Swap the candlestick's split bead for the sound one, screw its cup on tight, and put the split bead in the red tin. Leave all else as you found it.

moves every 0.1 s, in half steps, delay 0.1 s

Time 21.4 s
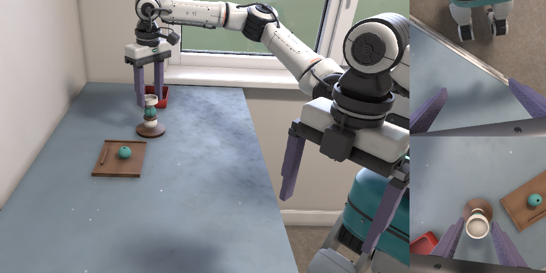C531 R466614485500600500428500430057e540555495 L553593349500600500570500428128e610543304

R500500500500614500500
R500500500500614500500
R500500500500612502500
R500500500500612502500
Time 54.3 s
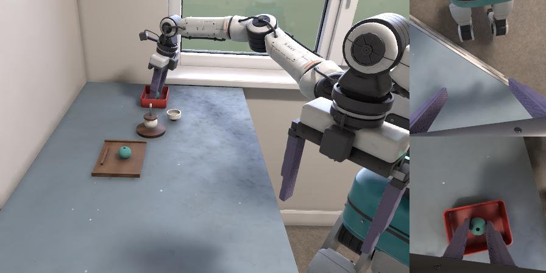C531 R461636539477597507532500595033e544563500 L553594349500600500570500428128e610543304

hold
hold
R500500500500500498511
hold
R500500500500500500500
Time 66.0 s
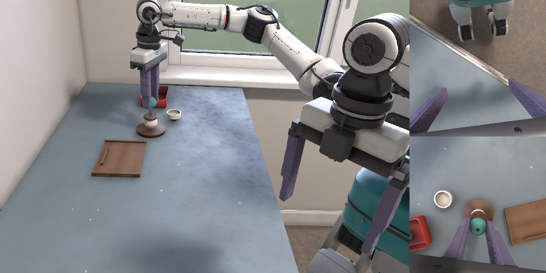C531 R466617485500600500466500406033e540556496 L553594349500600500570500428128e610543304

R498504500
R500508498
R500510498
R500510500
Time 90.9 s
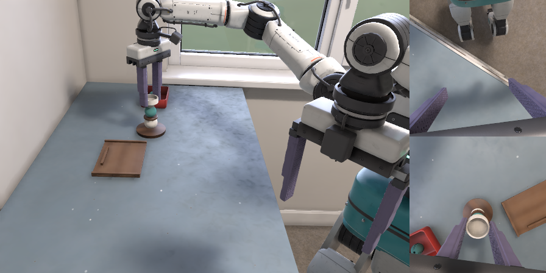C531 R466615485500600500445500416045e540553495 L553594349500600500570500428128e610543304

R500516500498588498500
R500516500498588500500
R500516500500590500500
R500516500500590500500
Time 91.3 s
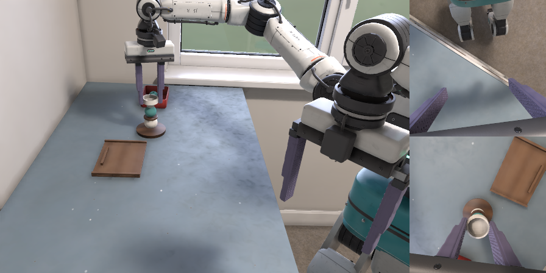C531 R466615485500600500403500477045e541550494 L553594349500600500570500428128e610543304

R500516500498590500500
R500516500498590500500
R500516500500590500500
R500518500500590498500
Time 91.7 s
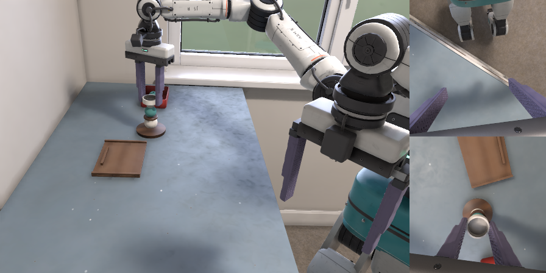C531 R466615485499600500410500544045e541546492 L553594349500600500570500428128e610543304

R498518500500590498500
R500518500500588500500
R500518500500588500500
R498516500500590498500
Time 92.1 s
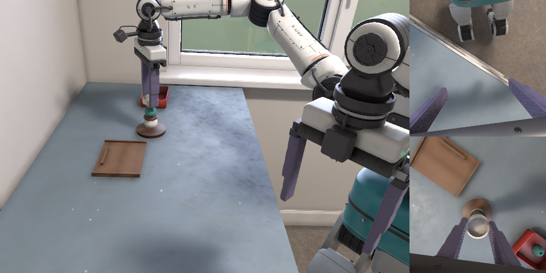C531 R466615485499600500459500591045e541542490 L553594349500600500570500428128e610543304

R498518500500590498500
R498518500500590500500
R498516500500590500500
R498516500498590500500
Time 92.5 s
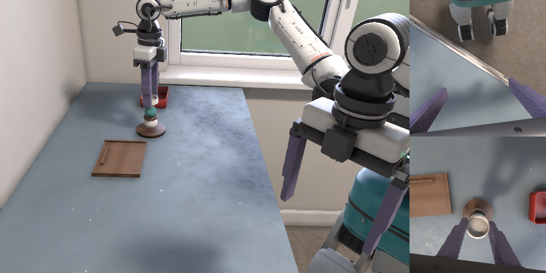C531 R466615485499600500526500597045e541538486 L553594349500600500570500428128e610543304

R498518500498590500500
R498518500500590500500
R498518500498590500500
R498518500498590500500
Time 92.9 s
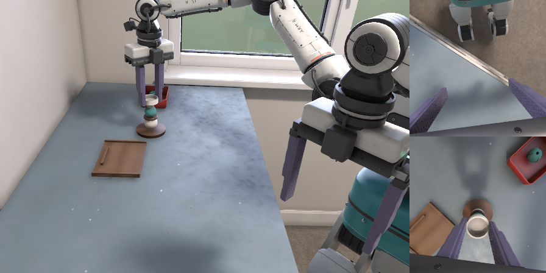C531 R466615485499600501582500558045e540533482 L553594349500600500570500428128e610543304

R500518500500590500500
R500518500500590500500
R500518502498590500500
R500518502498590500500
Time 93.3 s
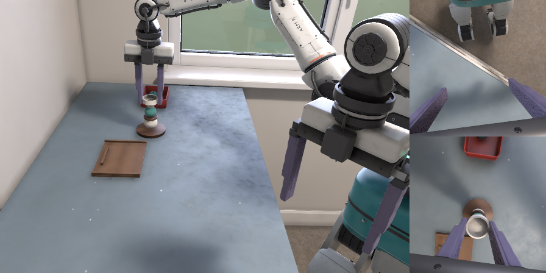C531 R466615485500600501600500493045e538529476 L553594349500600500570500428128e610543304

R500518500500590500500
R500516500500590498500
R500516500500590498500
R500518500500590500500
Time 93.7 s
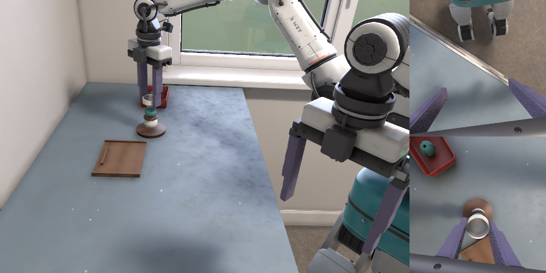C531 R466615485500600500572500431045e536526470 L553594349500600500570500428128e610543304

R500518500500586500500
R500518500500558498500
R500518500500524498500
hold
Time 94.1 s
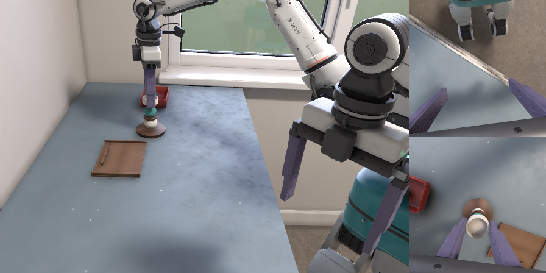C531 R466615485500600500522500402045e534524463 L553594349500600500570500428128e610543304

hold
R500514500500498498512
R500512500500494498500
R500508500500490498500
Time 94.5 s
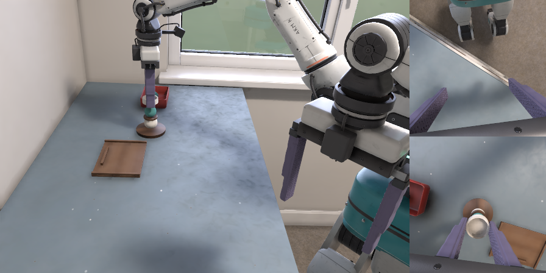C531 R466615485500600500521500402045e534524463 L553594349500600500570500428128e610543304

R500504500500478500500
R500502500500440500500
R500498502500404498500
R500496502500388498500
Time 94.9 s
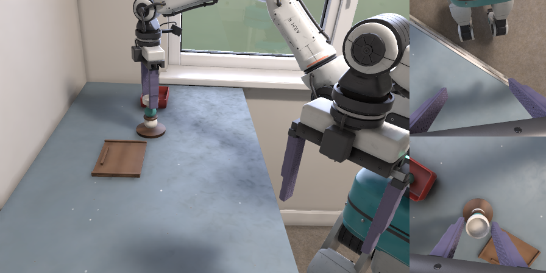C531 R466615485500600500552500415057e535525466 L553594349500600500570500428128e610543304

R500498500500386500500
R500502500500388500500
R500502500500388500500
R500500500500386500500
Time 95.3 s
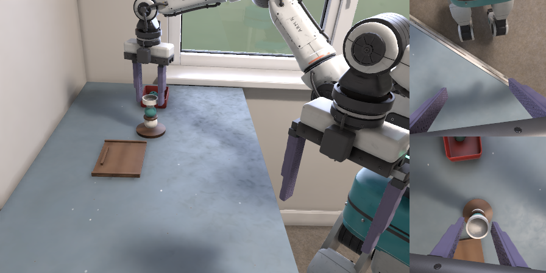C531 R466615485500600500599500485057e538528474 L553594349500600500570500428128e610543304

R500500500500386500500
R500502500500388500500
R500502500500388500500
R500500500500386500500
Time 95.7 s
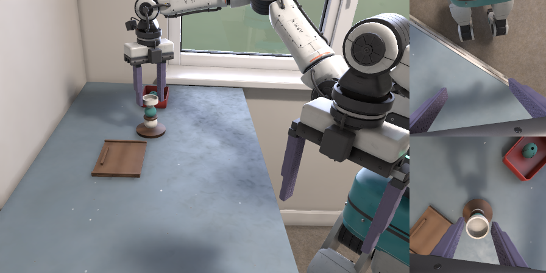C531 R466615485500600500574500567057e540533482 L553594349500600500570500428128e610543304

R500500500500386500500
R500500500500388500500
R500502500500388500500
R500500500500386500500
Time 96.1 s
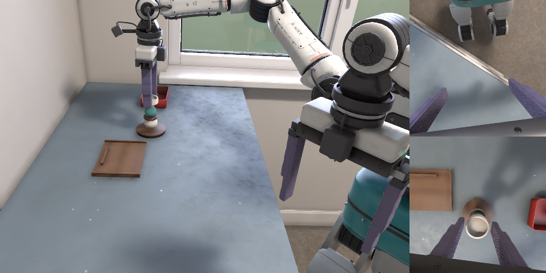C531 R466615485500600500496500600057e541539488 L553594349500600500570500428128e610543304

R502500500500386500500
R500502500500386500500
R500502500500386500500
R500500500500388500500
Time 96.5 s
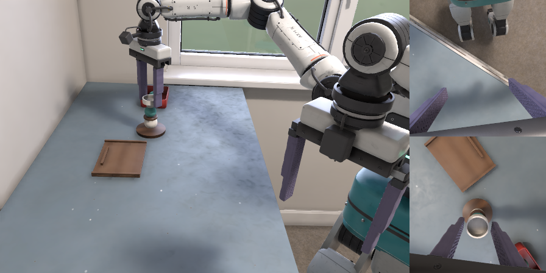C531 R466615485499600499420500560057e541545492 L553594349500600500570500428128e610543304

R500500500502388500500
R500500500502386498500
R500500500500386498500
R500502500500386500500
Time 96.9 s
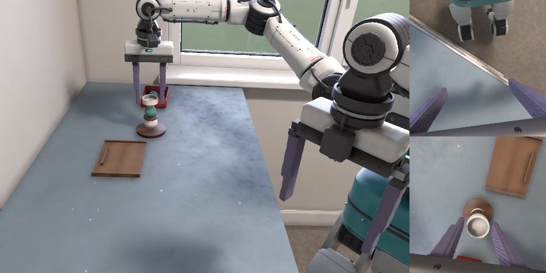C531 R466615485500600500403500477057e541550494 L553594349500600500570500428128e610543304

R500500500500386500500
R502500500500388500500
R500502500500396500500
R500500500502436500500
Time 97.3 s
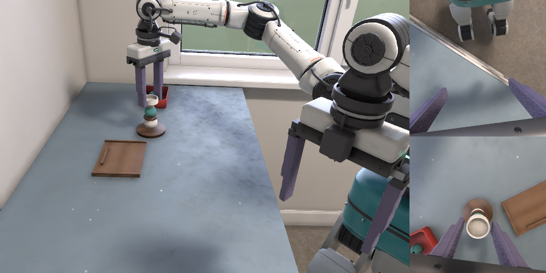C531 R466615485500600499446500416057e540553495 L553594349500600500570500428128e610543304

R500500500502478500500
hold
hold
R500500500500502500460
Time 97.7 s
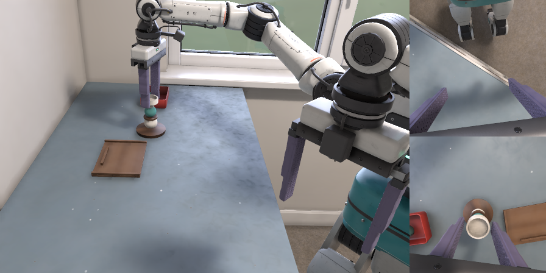C531 R466615485500600500472500404057e540554495 L553594349500600500570500428128e610543304

R500500500500502500460
R498500500500504500460
R498500500500508500500
R500500500500514500490
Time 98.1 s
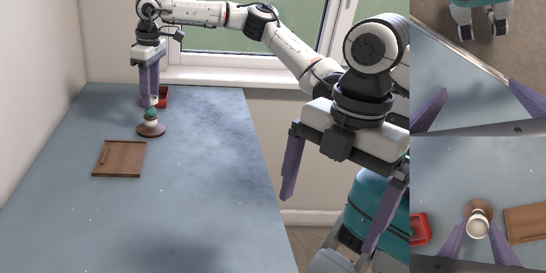C531 R466615485500600500470500405045e540554495 L553594349500600500570500428128e610543304

R500504500500528500490
R500508500500542500490
R500512500498562500500
R500514500498582500500
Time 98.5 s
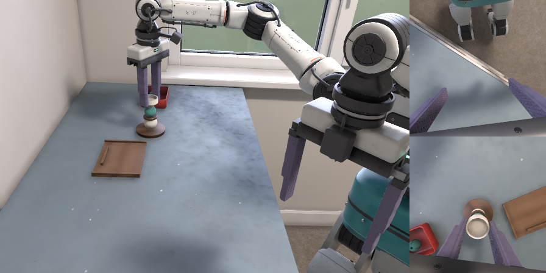C531 R466615485500600501446501416045e540553495 L553594349500600500570500428128e610543304

R500514500498590500500
R500514500498590500500
R500514500498590500500
R500514500500590500500
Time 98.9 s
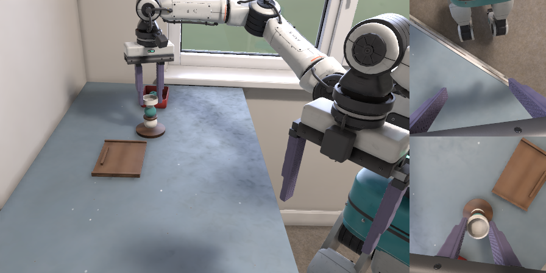C531 R466615485500600500408500461045e540551494 L553594349500600500570500428128e610543304

R500514500500590500500
R500514500500588500500
R500516500500588500500
R500516500500590500500
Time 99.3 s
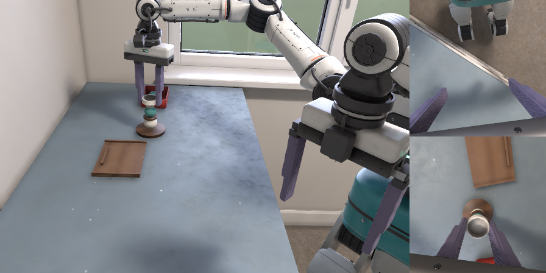C531 R466615485500600500407500536045e540547493 L553594349500600500570500428128e610543304

R500514500500590500500
R500514500500590500500
R500516500500590500500
R500516500500590500500
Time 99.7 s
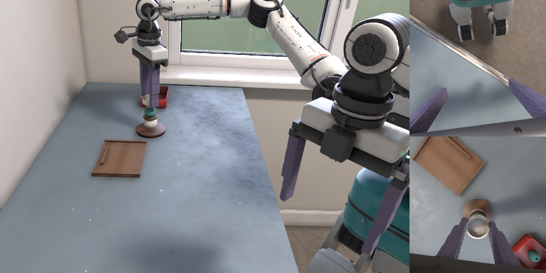C531 R466615485500600500444500583045e541544491 L553594349500600500570500428128e610543304

R502516500500590498500
R502518500500590498500
R502518500500590498500
R500518500500590498500
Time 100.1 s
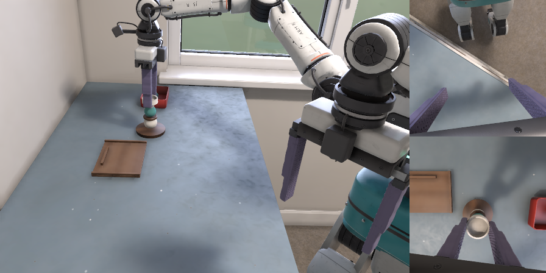C531 R466615485499600500518500598045e541539488 L553594349500600500570500428128e610543304

R500516500500590498500
R502518500500590498500
R502518500498590498500
R500518500498590498500
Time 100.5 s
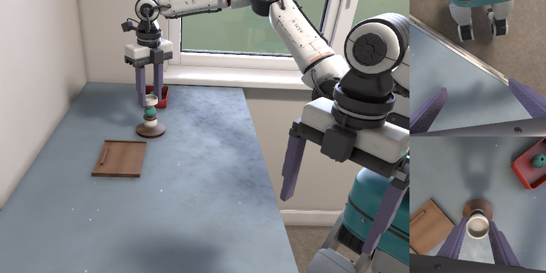C531 R466615485499600501577500564045e540535483 L553594349500600500570500428128e610543304

R500518500500590500500
R500518500500590500500
R500518500498590500500
R500518500498590500500
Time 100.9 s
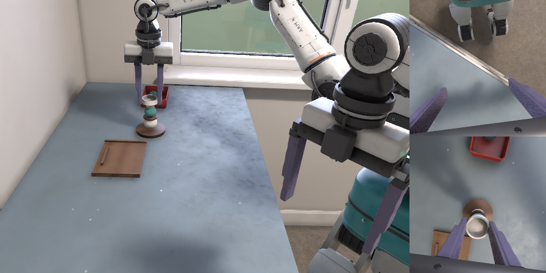C531 R466615485500600501600500501045e538531478 L553594349500600500570500428128e610543304

R500518500500590500500
R500518500500590500500
R500518500500590498500
R500516500500590498500
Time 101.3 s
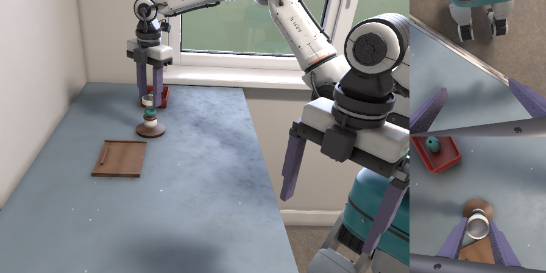C531 R466615485500600500577500437045e537527472 L553594349500600500570500428128e610543304

R502518500500590500500
R500518500500588500500
R500518500500558498500
R500518500500522498500
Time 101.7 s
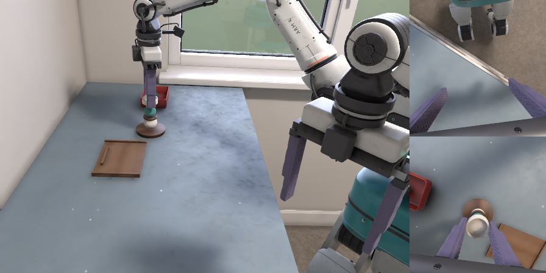C531 R466615485500600500523501403045e534524464 L553593349500600500570500428128e610543304

hold
hold
R500514500500498498513
R500510500500496498500
R500508500500490498500
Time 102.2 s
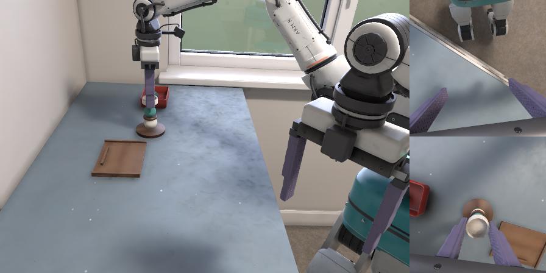C531 R466615485500600500519501402045e534524463 L553594349500600500570500428128e610543304

R500504500500478500500
R500500500500442500500
R500496500500406500500
R500496500500394500500
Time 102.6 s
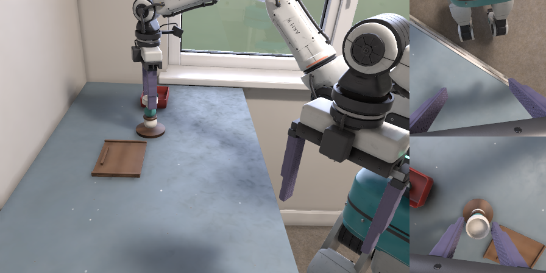C531 R466615485500600500542500409058e535525465 L552594349500600500570500428128e610543304

R500498500500392500500
R500500500500390498500
R500500500500390500500
R500502500500392500500
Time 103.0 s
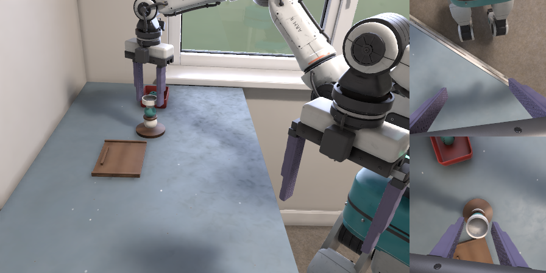C531 R466615485500600500596500470058e538528474 L553594349500600500570500428128e610543304

R500502500502392500500
R500500502502392500500
R500500500500392500500
R500502500500392500500
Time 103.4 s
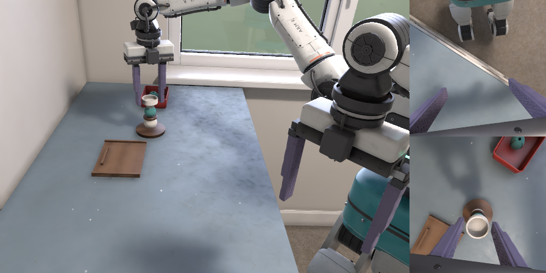C531 R466615485500600501586500552058e540533481 L553594349500600500570500428128e610543304

R500500500500390500500
R500500500500390500500
R500500500500392498500
R500502500500392498500
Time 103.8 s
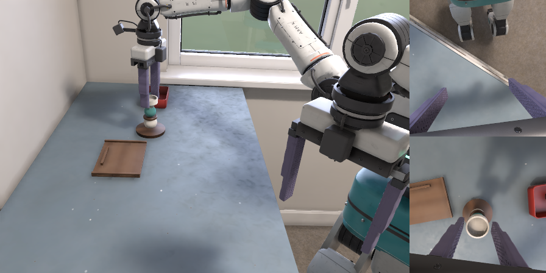C531 R466615485499600500518500598058e541539487 L553594349500600500570500428128e610543304

R500502500500392500500
R500500500500392500500
R500500500500398500500
R500500500500438500500
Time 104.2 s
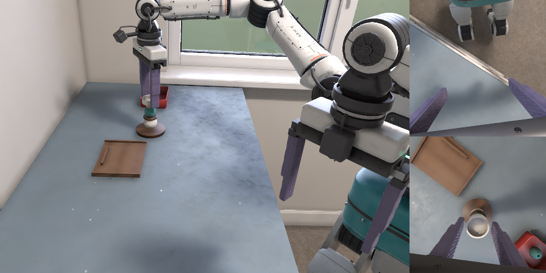C531 R466615485500600500439500579058e541544491 L553594349500600500570500428128e610543304

R500500500500480500500
hold
hold
R500500500500500500460
R500500500500502500460
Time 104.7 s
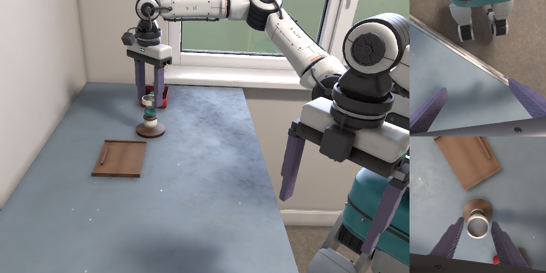C531 R466615485500600500419500559058e541546492 L553594349500600500570500428128e610543304

R500500500500506500460
R500500500500510500500
R500500500500514500460
R502504502500526500490
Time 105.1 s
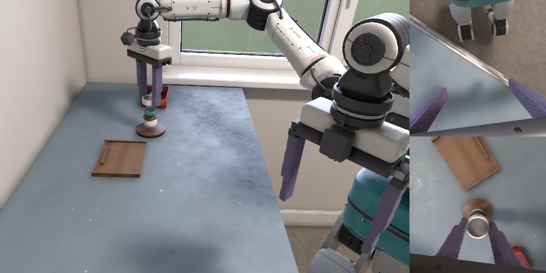C531 R466615485500600500422500562045e541545492 L553594349500600500570500428128e610543304

R502508500500542500490
R500514500500564498490
R500520500500580498500
R502522500500588500500
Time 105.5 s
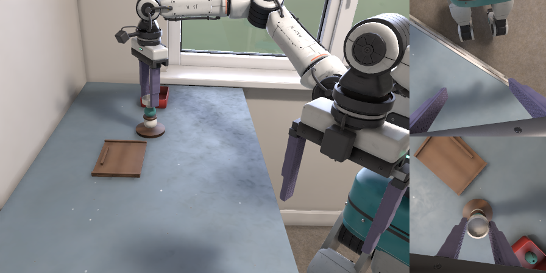C531 R466615485499600500446500584045e541544491 L553594349500600500570500428128e610543304

R502524500500590498500
R502526500500590498500
R502528500500590498500
R502528500499588496500
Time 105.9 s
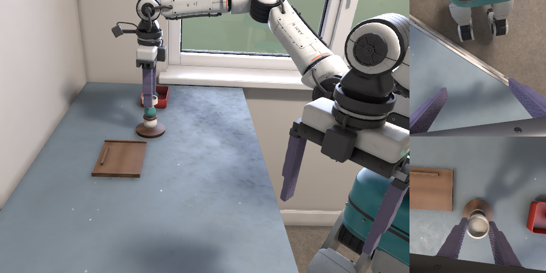C531 R466615485498600500512500599045e541539488 L553594349500600500570500428128e610543304

R502528500497588496500
R502528500498590498500
R502530500498590498500
R502528500497590496500
